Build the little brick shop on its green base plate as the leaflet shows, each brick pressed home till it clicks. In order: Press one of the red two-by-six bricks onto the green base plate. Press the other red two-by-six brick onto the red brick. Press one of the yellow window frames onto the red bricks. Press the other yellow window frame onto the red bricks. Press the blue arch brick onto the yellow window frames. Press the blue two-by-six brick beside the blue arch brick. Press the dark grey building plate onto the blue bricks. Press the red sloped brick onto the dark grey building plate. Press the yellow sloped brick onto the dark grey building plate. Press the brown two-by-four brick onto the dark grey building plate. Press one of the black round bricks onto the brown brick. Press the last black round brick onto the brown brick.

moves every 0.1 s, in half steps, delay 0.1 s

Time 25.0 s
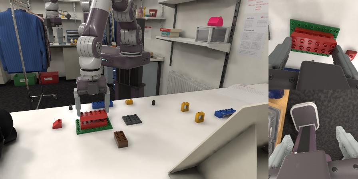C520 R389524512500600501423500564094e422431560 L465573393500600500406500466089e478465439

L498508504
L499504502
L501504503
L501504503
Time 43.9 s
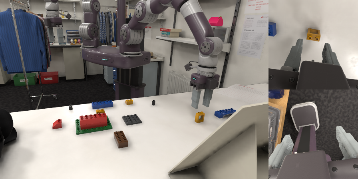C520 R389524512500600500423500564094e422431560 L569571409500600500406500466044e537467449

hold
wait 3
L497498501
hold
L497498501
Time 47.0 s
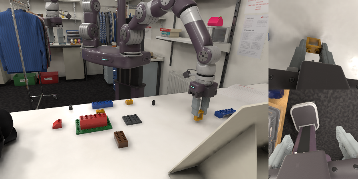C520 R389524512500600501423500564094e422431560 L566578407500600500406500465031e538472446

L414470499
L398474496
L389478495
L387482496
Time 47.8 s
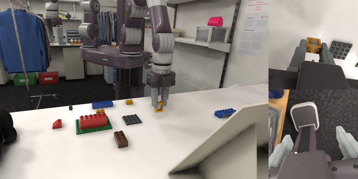C520 R389524512500600501423500564094e422431560 L523569404501600500406501465031e513458446

L384488497
L384488497
L385488496
L387490496
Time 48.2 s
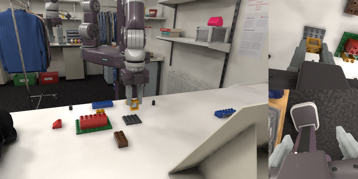C520 R389524512500600501423500564094e422431560 L499567402501600500406501465031e499455445

L387490496
L387490496
L389492497
L395494498
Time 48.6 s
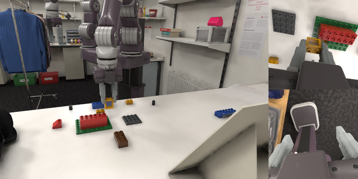C520 R389524512500600501423500564094e422431560 L475565401501600500406501465031e486456446

L406496496
L423502498
L444506499
L468510500
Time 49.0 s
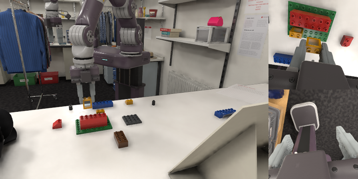C520 R388524512500600501423500564094e422431560 L458565400501600501406501465031e475459445

L485508500499502502500
hold
hold
hold
hold
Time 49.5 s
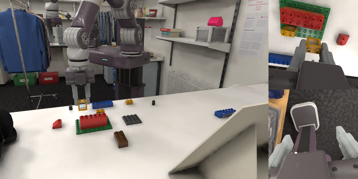C520 R388524512500600500423500564094e422431560 L454567399500600500406500466031e473461445

hold
L501498503
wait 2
L501518503
L500538504
L501546503
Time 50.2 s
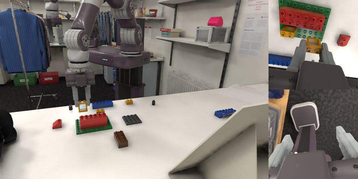C520 R388524512500600500423500564094e422431560 L454570399500600501406500466031e472462444

L501542503
L501530503
L501516503
L501506503
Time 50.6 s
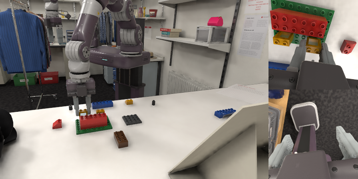C520 R388524512500600501423500564094e422431560 L454578399500600501406500466031e471467441

L501504503
L501506503
L499508502
L501508503
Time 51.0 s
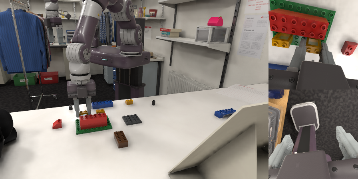C520 R388524512500600500423500564094e422431560 L454579399500600500406500466031e471468440

L501508503
hold
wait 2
L500498500
hold
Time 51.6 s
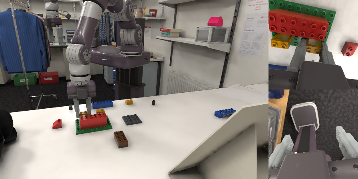C520 R388524512500600500423500564094e422431560 L454580399500600500406500466031e471469440

hold
hold
L501498503500500500513
hold
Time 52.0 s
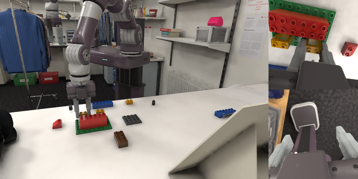C520 R388524512500600500423500564094e422431560 L454580399500600500406500466031e471469440

hold
L501498503
hold
L503486503
L505468504
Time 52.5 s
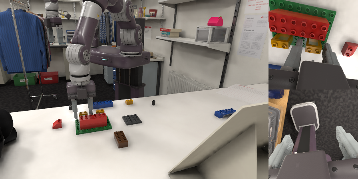C520 R388524512500600501423500564094e422431560 L454580399500600501406500466044e471469440

L516448504
L534436507500500500540
L562448513500500500540
L587474515500500500540
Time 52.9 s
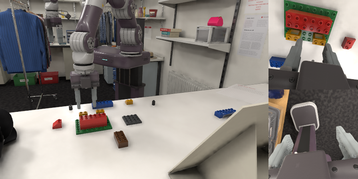C520 R388524512500600501423500564094e422431560 L459569400500600500406500466061e474462444

L602492516500498500518
L608500517
L607502518501500498500
L607502518
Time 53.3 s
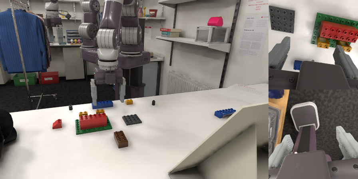C520 R389524512500600501423500564094e422431560 L480567404499600500406499465094e486456446

L609502519
L609502519
L607502518
L607502518
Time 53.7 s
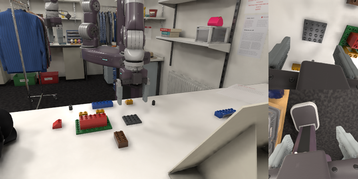C520 R389524512500600500423500564094e422431560 L503568408499600500406499466094e499454448

L607502518
L607502518
L607502518501498498500
L608502517
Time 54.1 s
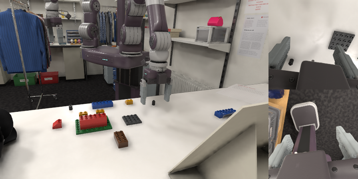C520 R389524512500600500423500564094e422431560 L526569412499600500406499465094e512454450

L607504518
L607504518
L607504518
L608504517
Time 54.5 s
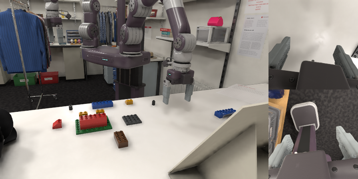C520 R389524512500600500423500564094e422431560 L549570415498600500406498465094e525457452

L607504518500498496500
L607504518
L607504518
L607506518
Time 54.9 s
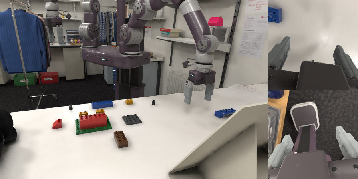C520 R389524512500600500423500564094e422431560 L571571419499600500407499464094e538463455

L603508517
L600510515
L587508515
L571508512
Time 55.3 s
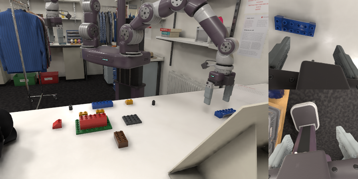C520 R389524512500600500423500564094e422431560 L593572423499600500407499464094e549472457

L550506510
L533504505
L516502502501498498500
hold
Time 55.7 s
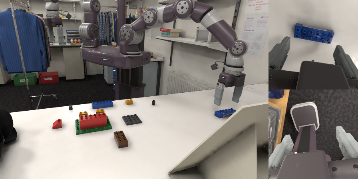C520 R389524512500600500423500564094e422431560 L603574425500600500407500464094e556479459

hold
hold
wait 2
L496498500
hold
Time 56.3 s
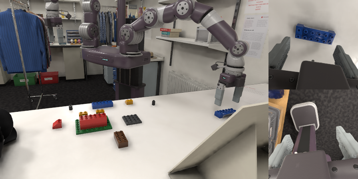C520 R389524512500600500423500564094e422431560 L603574425500600500407500463094e556479459

hold
hold
L500518494500502500500
L501538487500504500500
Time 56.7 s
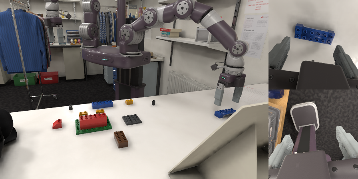C520 R389524512500600500423500564094e422431560 L603574425500600500407500463094e556479459

L500536489500504500500
L500522496
L497512501
L497506503498500499500
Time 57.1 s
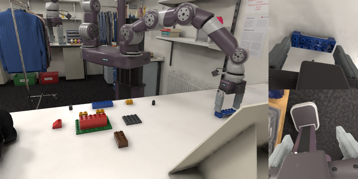C520 R389524512500600500423500564094e422431560 L603581422500600501406500466094e557485457

hold
L499500502500500500497
L500500500500500500500
L500500500
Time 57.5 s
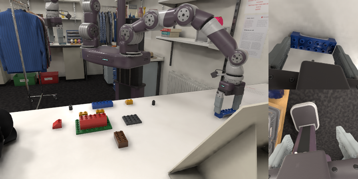C520 R389524512500600500423500564094e422431560 L603582423500600500406500466091e557486457

L497500501
L497500501500500500487
L497498501
hold
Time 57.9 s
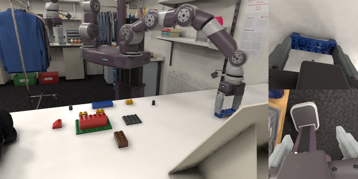C520 R389524512500600500423500564094e422431560 L603583423500600500406500466089e557486457

hold
L485482500
L468466498
L446460495
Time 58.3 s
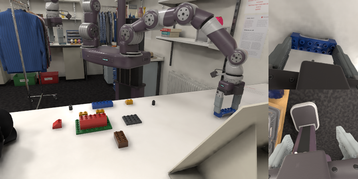C520 R389524512500600500423500564094e422431560 L602582422500600500406500466089e557485457

L423466492
L407472489
L400478486
L397484488
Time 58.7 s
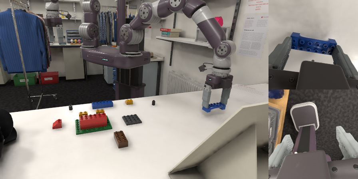C520 R389524512500600501423500564094e422431560 L585574420501600500406501465089e548472456

L395486487
L392488488
L392488488
L394488489
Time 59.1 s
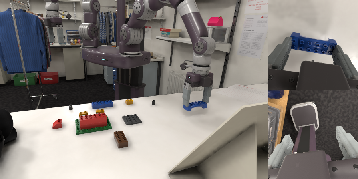C520 R389524512500600501423500564094e422431560 L563572416501600500406501465089e536463453

L395490487
L393492486
L393490486
L394490489
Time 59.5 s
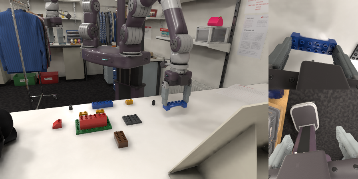C520 R389524512500600501423500564094e422431560 L541570413501600500406501465089e523458451

L394492489
L394492489
L393490486
L394492489
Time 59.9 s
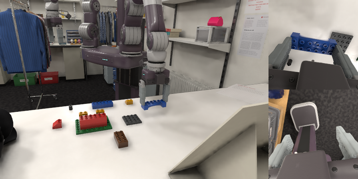C520 R389524512500600501423500564094e422431560 L519568409501600500406501465089e511455449

L394492489
L393492486
L393492486
L395492487
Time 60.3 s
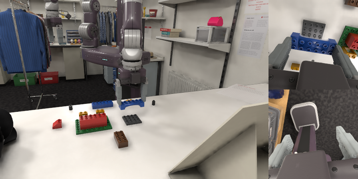C520 R389524512500600501423500564094e422431560 L497567406501600500406501465089e498455448

L395492487
L397494488
L401496489
L415500491
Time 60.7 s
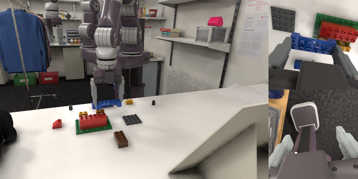C520 R388524512500600501423500564094e422431560 L475566402501600501406501465089e486456447

L434504492
L458508496
L477510499
hold
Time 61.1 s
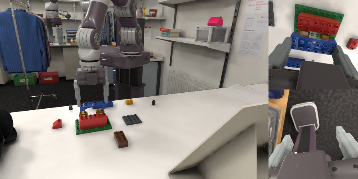C520 R388524512500600501423500564094e422431560 L462567401500600501406500466089e478459445

L497502501
hold
hold
hold
hold
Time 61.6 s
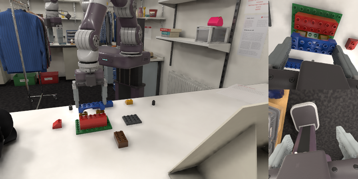C520 R388524512500600501423500564094e422431560 L462568400500600500406500466089e477460445

L503496503
L505496504
hold
hold
hold
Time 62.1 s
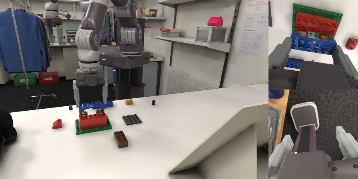C520 R389524512500600500423500564094e422431560 L462568401500600500406500466089e477460445

L500504500
L500508500500502500500
L499508502
L499504502
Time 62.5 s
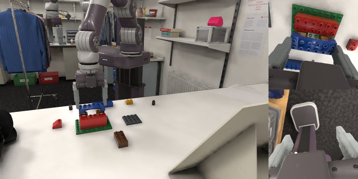C520 R388524512500600501423500564094e422431560 L462570400500600501406500466089e477461444

L501504503
L501504503
L501504503
L501508503
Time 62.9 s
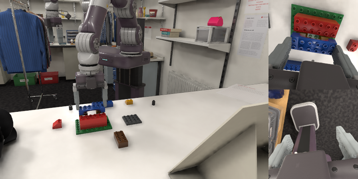C520 R389524512500600500423500564094e422431560 L462571400500600500406500466089e477462444

L501510503
L501512503
hold
L501512503
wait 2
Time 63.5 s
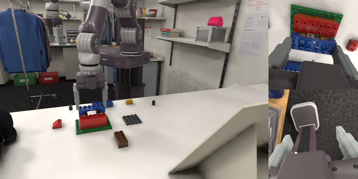C520 R389524512500600500423500564094e422431560 L462571400499600500406499467089e477462444

L501504503
L501498503
L502496501
hold
L501498503
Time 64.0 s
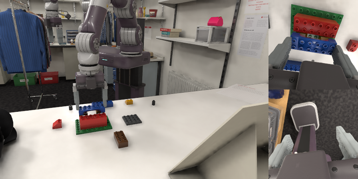C520 R388524511500600501423500564094e422431560 L462571400500600501406500466089e477462444

L501502503
L501506503
L501508503
L501510503
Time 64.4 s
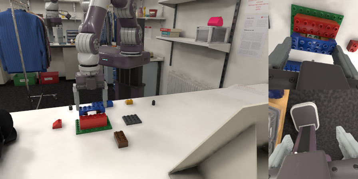C520 R388524512500600500423500564094e422431560 L462571400500600500406500466089e477462444

L501508503
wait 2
L501502503
L501498503500498500510
hold
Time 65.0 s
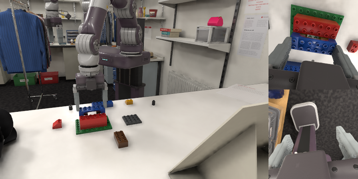C520 R388524512500600500423500564094e422431560 L462572400500600500406500467089e477462443

L500496504
L502484516
L503474534
L506480559
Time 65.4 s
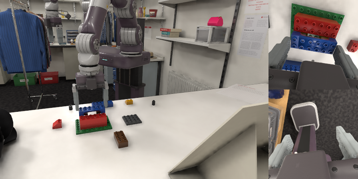C520 R388524511500600501423500564094e422431560 L462571401500600500406500466094e477461445

L507490581
Re500502500 L508496590e500462537
L509498593
L509500593
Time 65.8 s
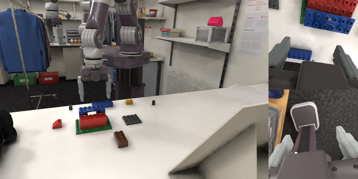C520 R389524512500600501423500564094e422431560 L463568416500600500406500466094e477453453

L510502591500498500500
L507512577
L507522557
L504524532
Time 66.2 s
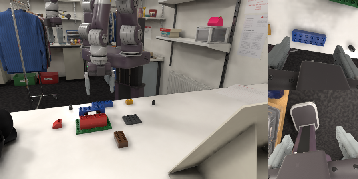C520 R388524512500600501423500564094e422431560 L464569434500600499406500465094e477449460

L501520513502498501500
L500512504
hold
hold
